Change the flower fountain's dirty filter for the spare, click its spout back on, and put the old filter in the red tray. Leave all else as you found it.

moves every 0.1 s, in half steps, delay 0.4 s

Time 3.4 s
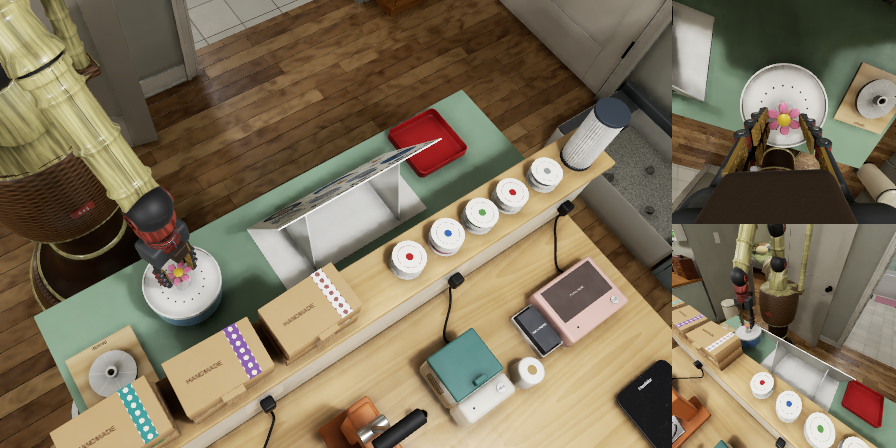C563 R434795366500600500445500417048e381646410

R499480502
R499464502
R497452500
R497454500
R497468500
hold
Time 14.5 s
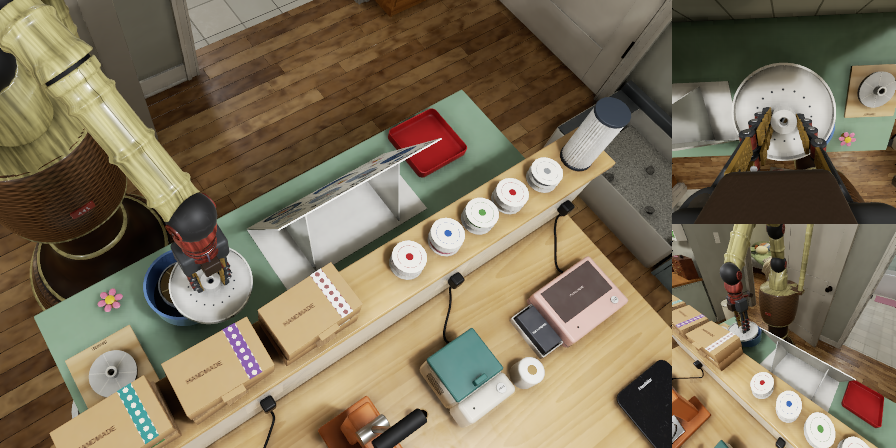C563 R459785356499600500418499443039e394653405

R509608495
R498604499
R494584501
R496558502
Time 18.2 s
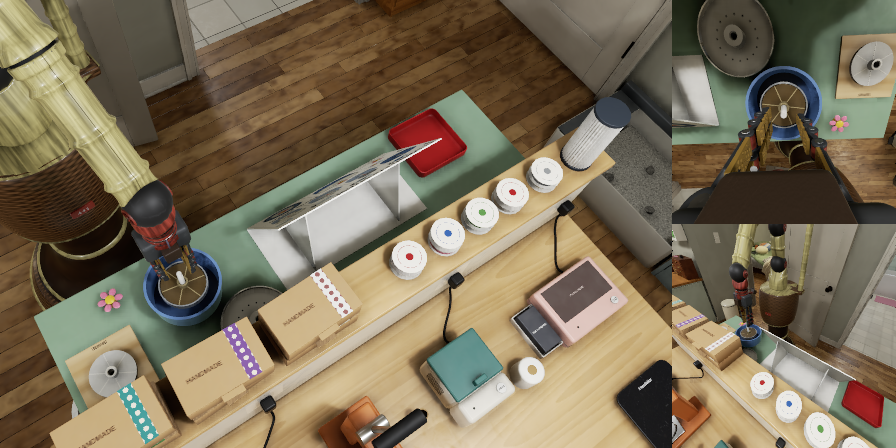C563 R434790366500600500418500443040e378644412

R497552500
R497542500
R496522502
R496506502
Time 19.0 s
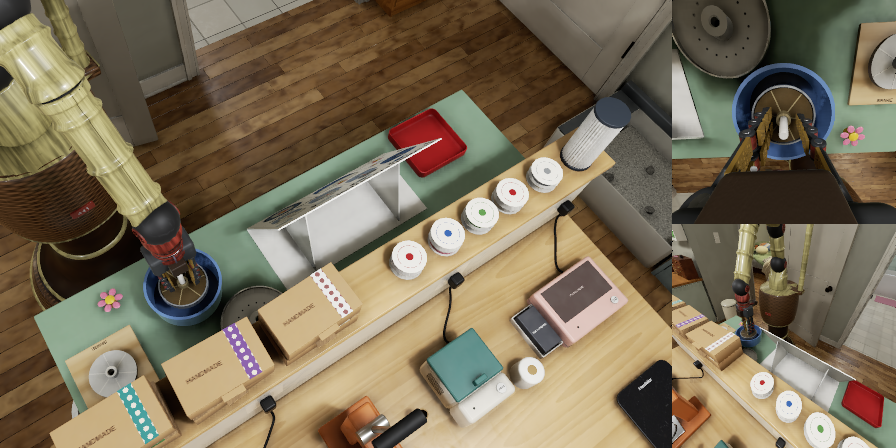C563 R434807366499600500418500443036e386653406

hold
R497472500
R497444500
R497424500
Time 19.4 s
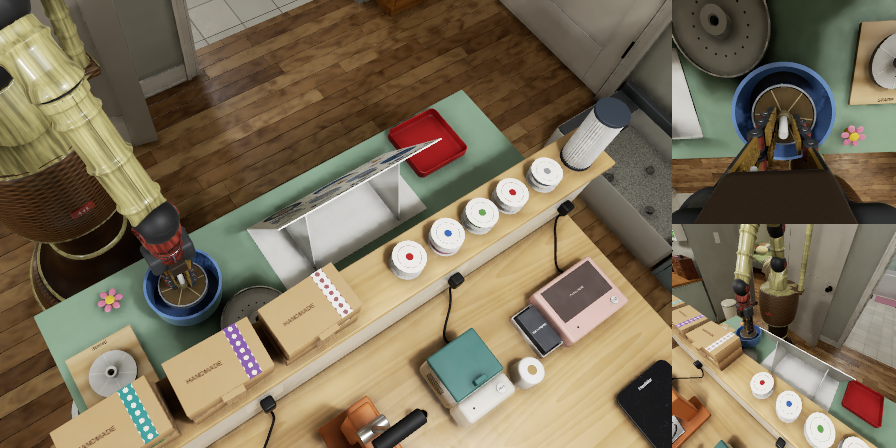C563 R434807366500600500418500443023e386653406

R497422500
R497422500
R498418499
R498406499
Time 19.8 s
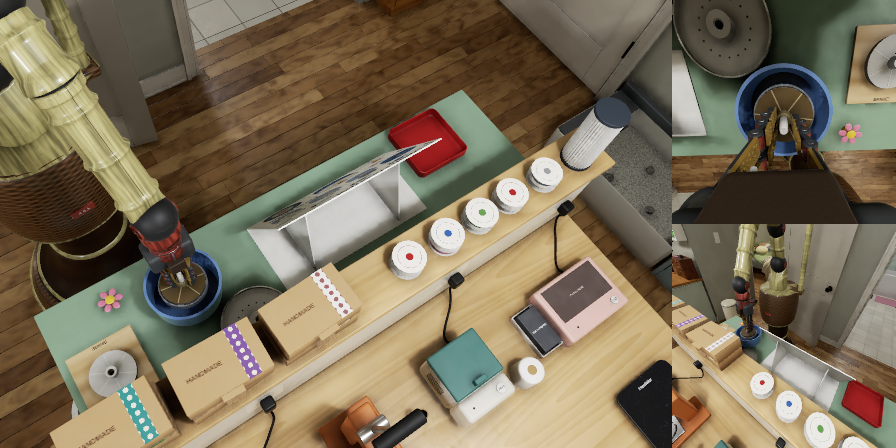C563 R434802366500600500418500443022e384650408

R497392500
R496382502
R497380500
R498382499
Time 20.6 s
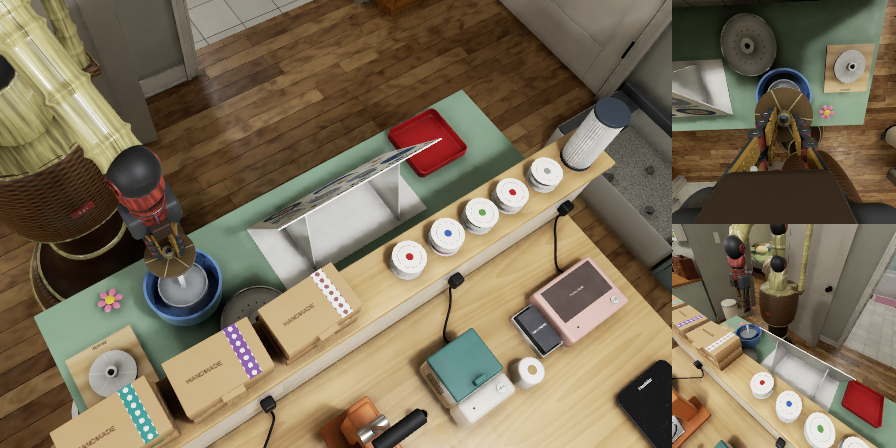C563 R434763366500600499418500443022e367634422

R498484499
hold
hold
B500501500
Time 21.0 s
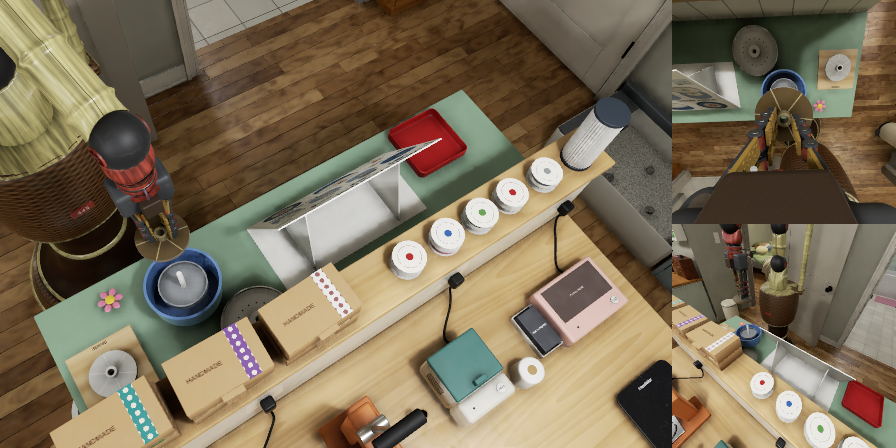C563 R434744366500600500418500443022e360630427

B501508500
B503520500
R502498504 B504534500
B506546500
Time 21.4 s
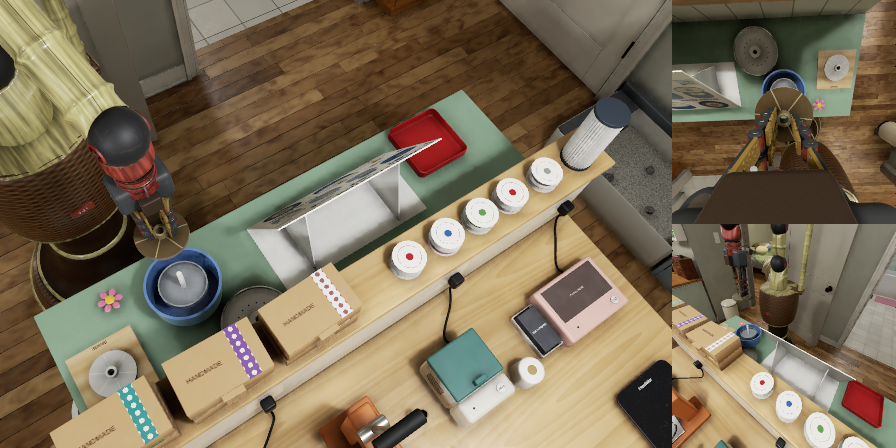C563 R434743366499600500418500443022e360630427

B507555499
B508560499
B508562500
B507559500
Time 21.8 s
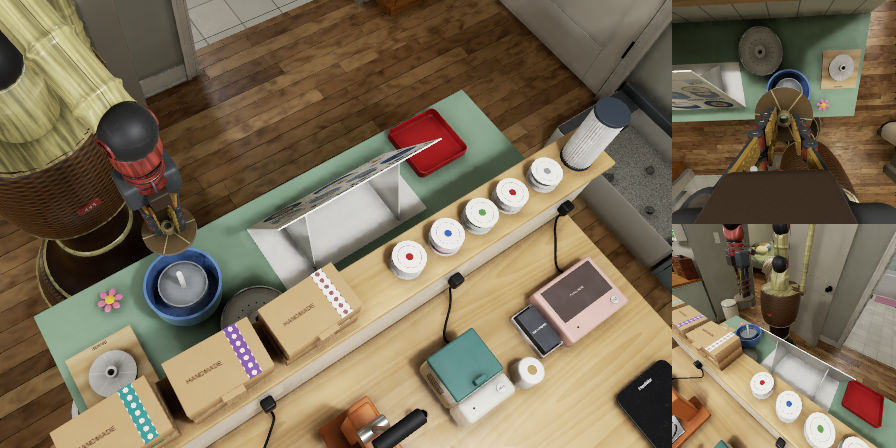C563 R441743371500600500418500443022e371630435

B506551500
B505540500
B503528500
B502513500
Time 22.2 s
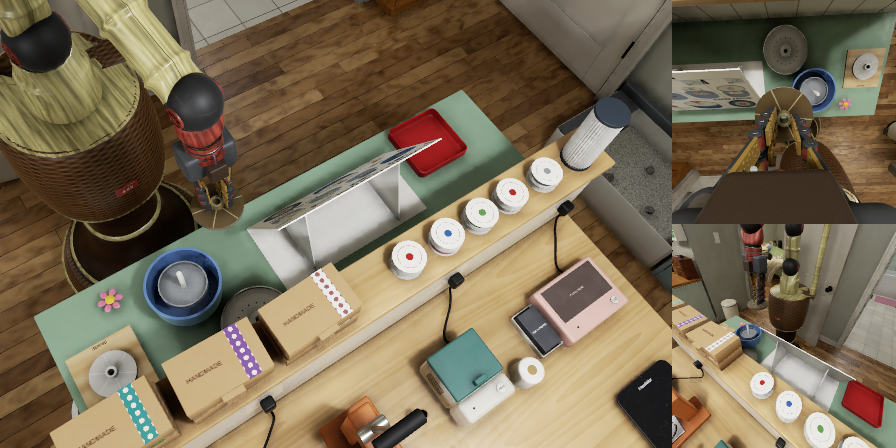C563 R460743384500600500418500443022e387630446

R494496498501500498500
R494496498
hold
hold
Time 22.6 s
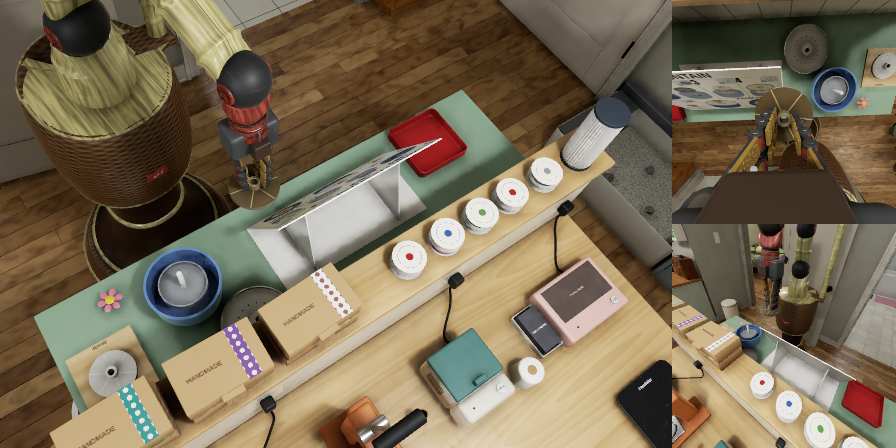C563 R475743395499600500418499443022e401630456

R503498505
hold
hold
hold
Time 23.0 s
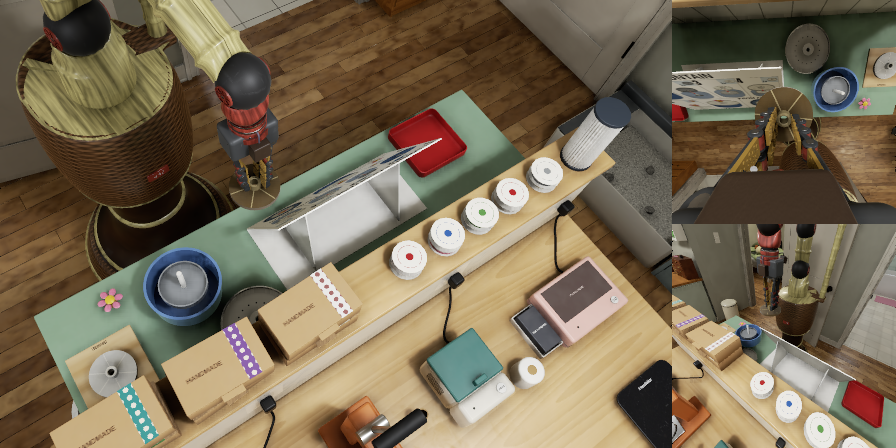C563 R475743394500600500418500443022e402630456

hold
hold
R519496518
R540496537
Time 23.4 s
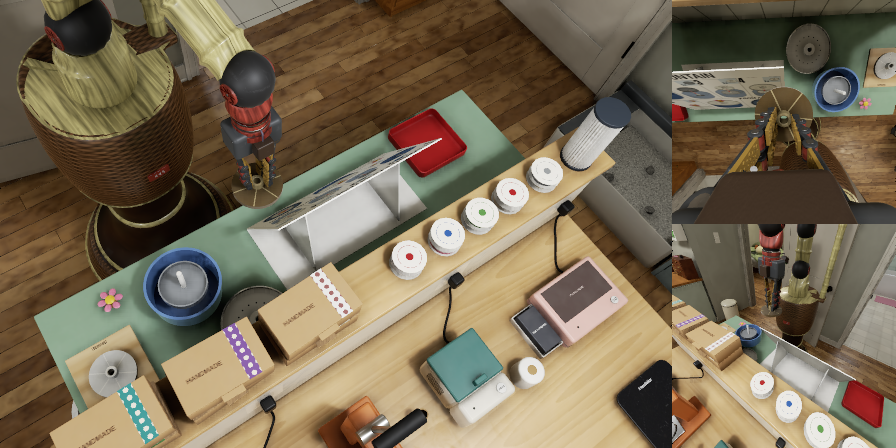C563 R475743394500600500418500443022e402630456

R563498555
R576498565
R582496570
R581496572
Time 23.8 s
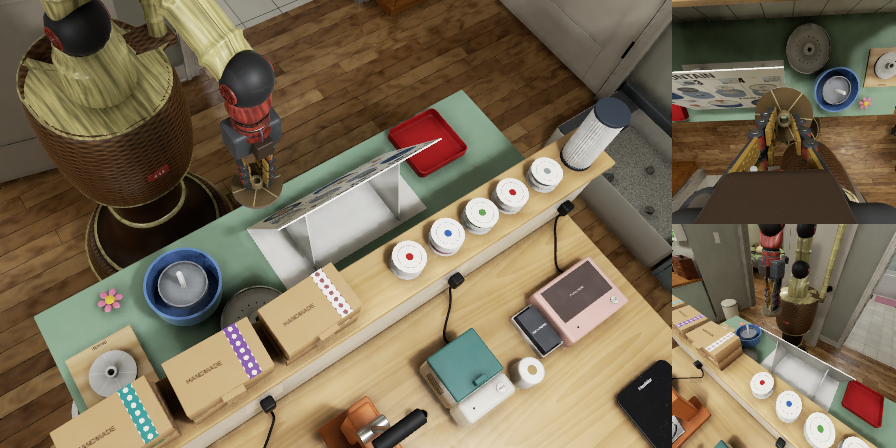C563 R478742396500600500418500443022e403630456

R579496571
R581496569
R582496570
R582496570
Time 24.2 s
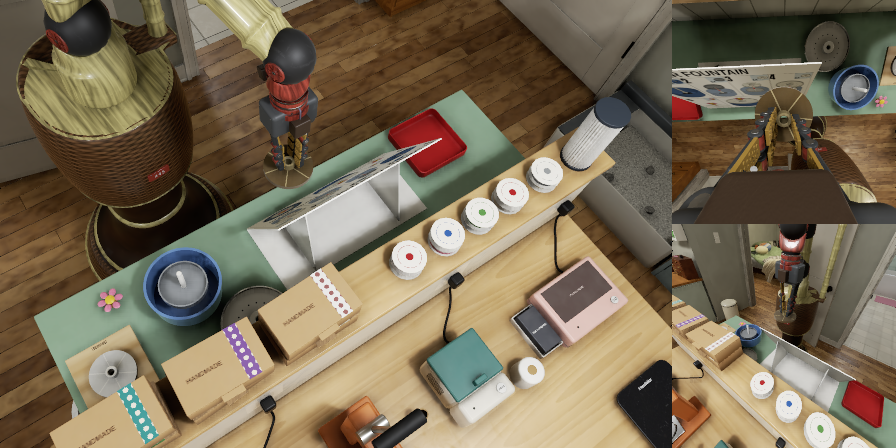C563 R494743410499600499418499443022e411632458

R582496570
R582496570
R581496569
R581496569
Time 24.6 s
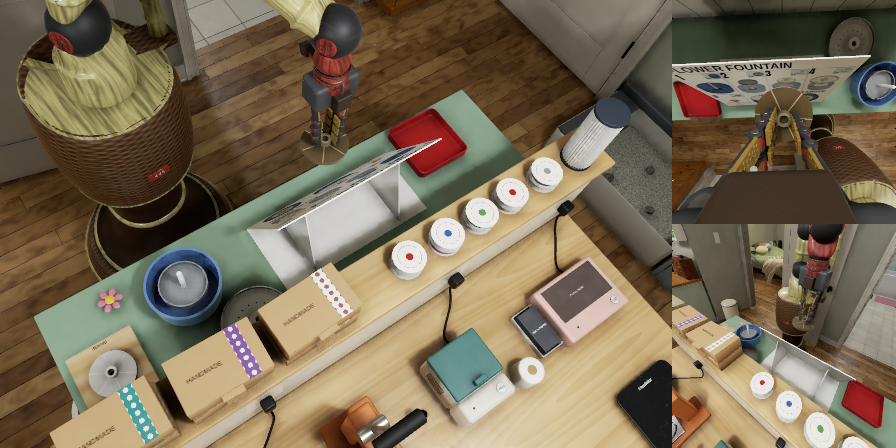C563 R512743425499600499418499443022e422635460

R581496569
R581496572
R582496570
R581496569
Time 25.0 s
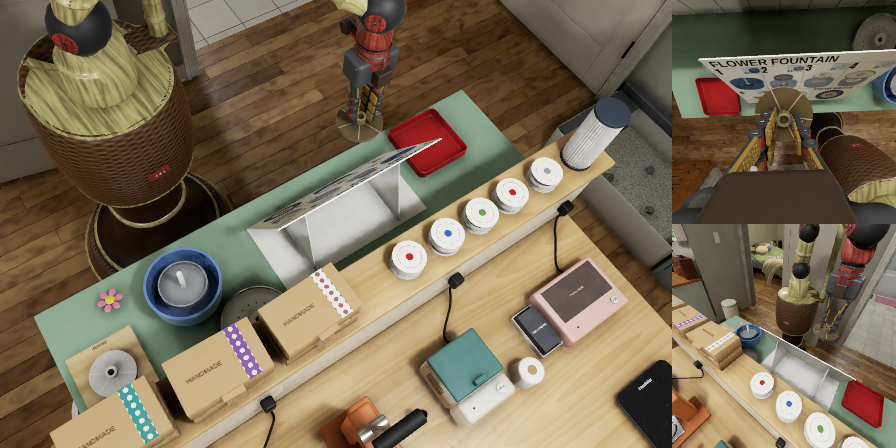C563 R528743437499600499418499443022e431639462

R581496569
R581498569502500497500
R579512568
R576528565
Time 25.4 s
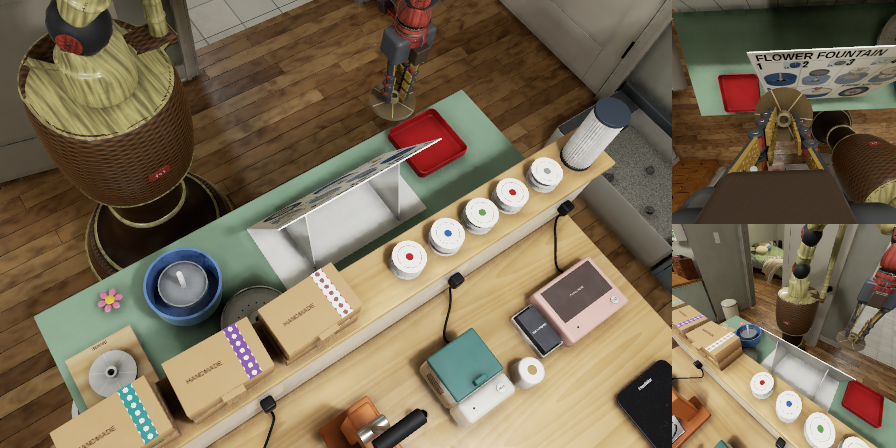C563 R546743452499600499418499443022e444647467

R566550558
R554570548
R537588534
R524598521
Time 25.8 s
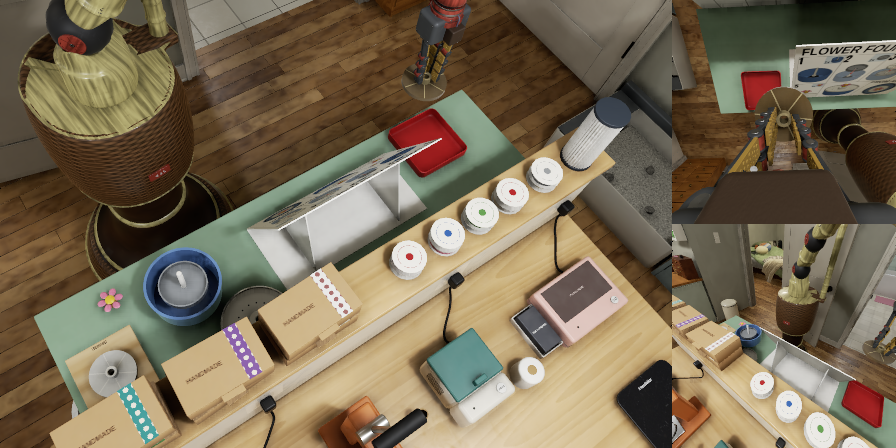C563 R565745469499600500418499443022e463662473

R514604514
R510606510
R505606507
R502608504
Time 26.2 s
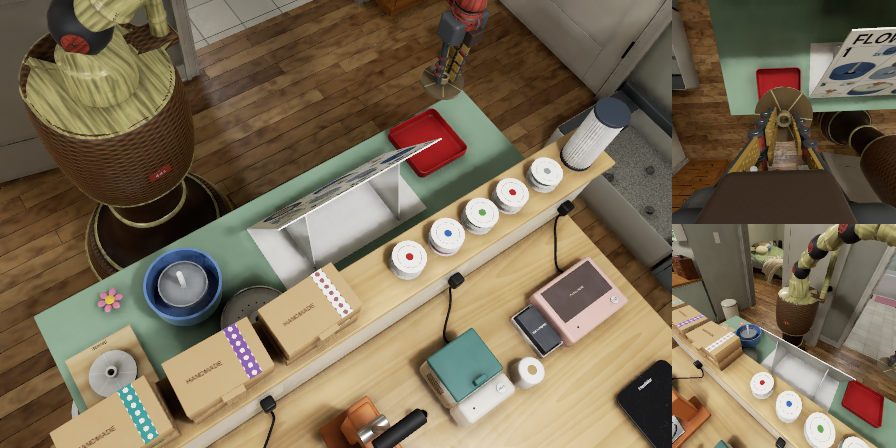C563 R576758477499600500418499443022e471673476

R499606502
R496602499
R494582498
R495556496
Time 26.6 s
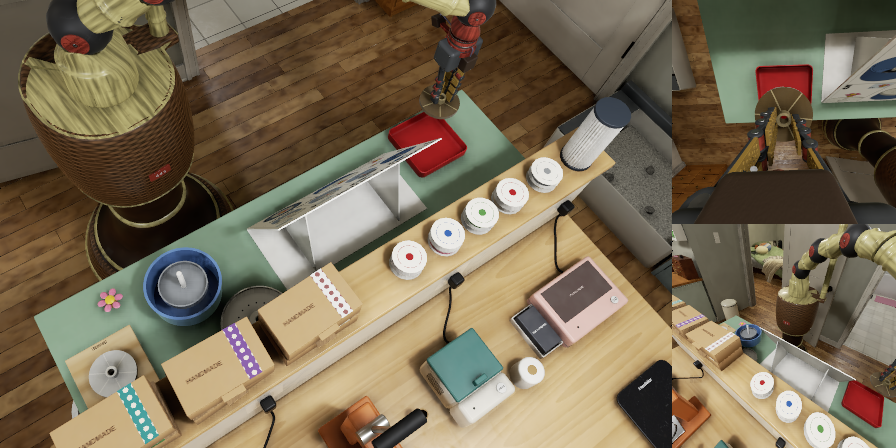C563 R579781480499600500418500443022e477683478

R497526498
hold
hold
hold
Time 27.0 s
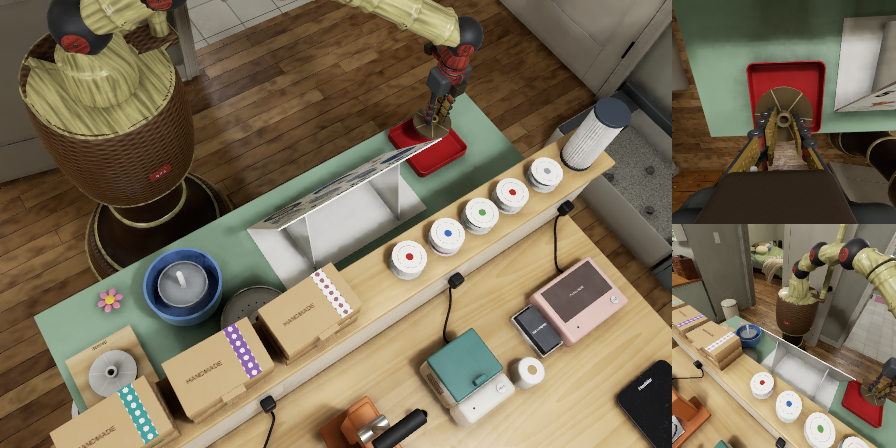C563 R580802481499600500418500443022e481693478

R496522489
R495546481
R494556482
R499542492
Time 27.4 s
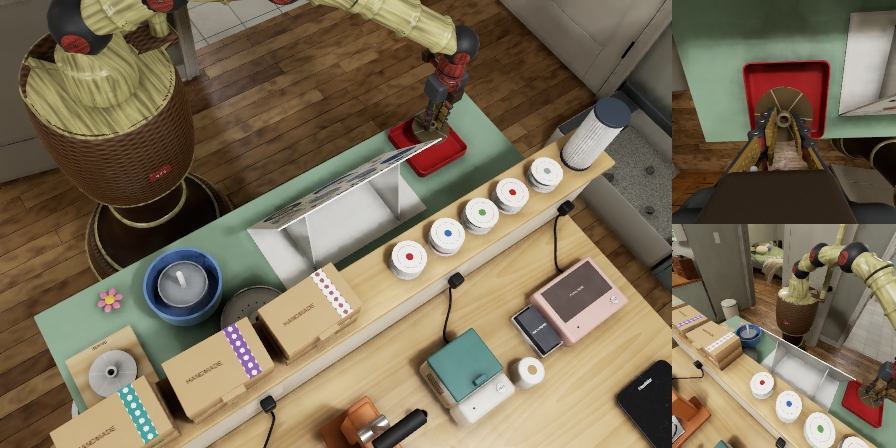C563 R580806480500600500418500443022e481695478

R497530500
R496520502500500500513
R496508502
hold
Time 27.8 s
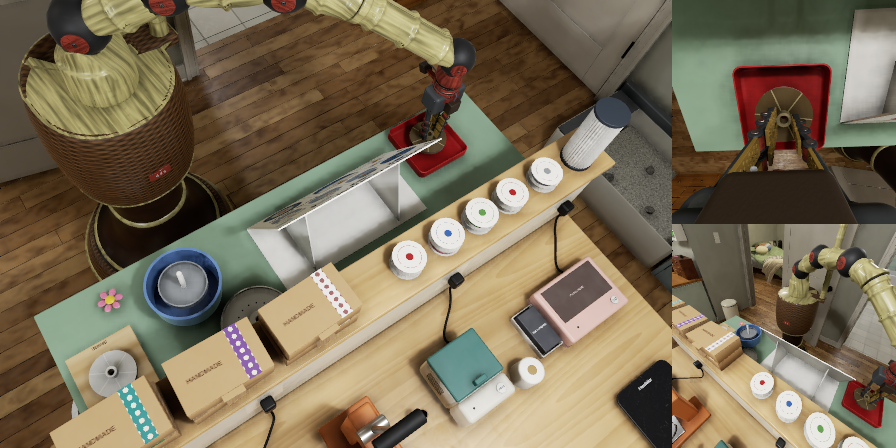C563 R579814477500600500418500443022e483700476

hold
R496496499
hold
hold
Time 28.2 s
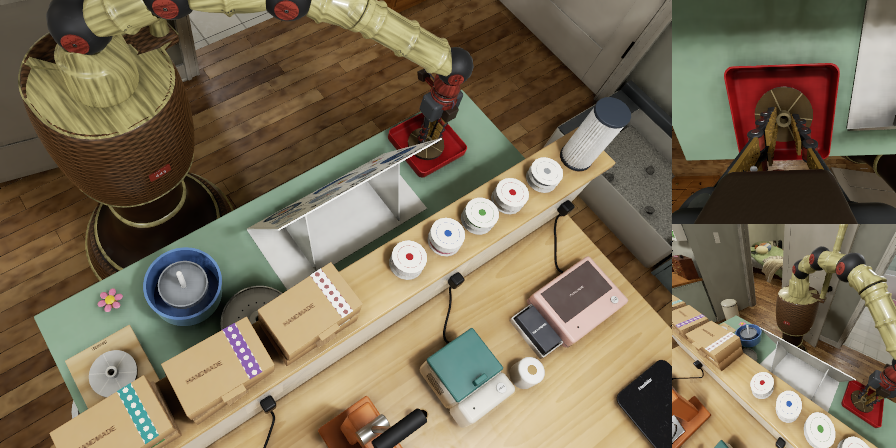C563 R580820477499600500418500443022e484704476

hold
hold
hold
R497466500
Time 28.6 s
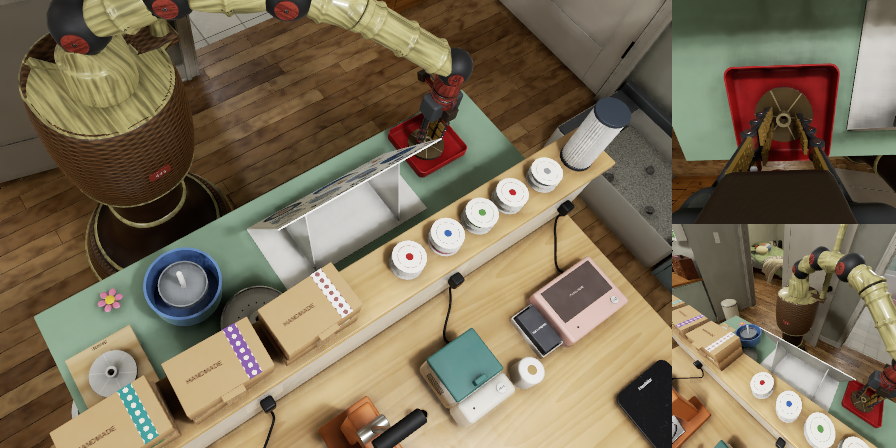C563 R579820477499600500418500443036e484704476

R497436500
R497402500
R492392501
R496382499
R494382498500500500504
R492382497
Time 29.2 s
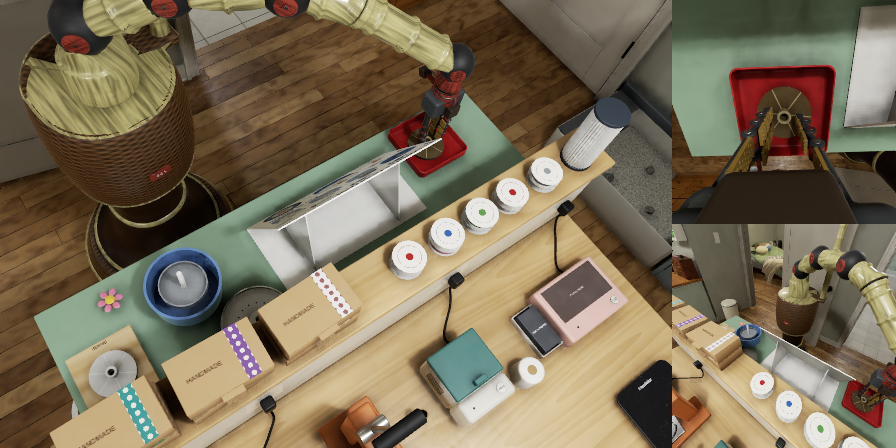C563 R580814477500600500418500443036e483700476

R491382495
R488382493
R485384490499500502500
R480384487
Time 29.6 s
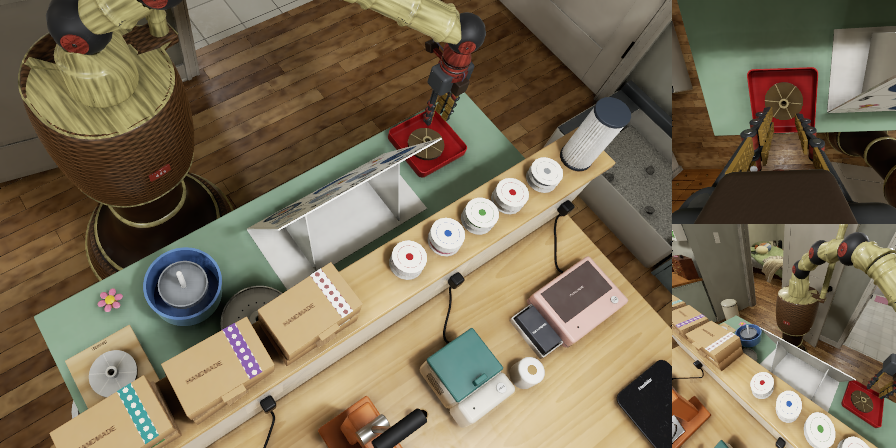C563 R579792477500600500418501443036e478687476

R475388480
R459400468
R443414452
R427438437
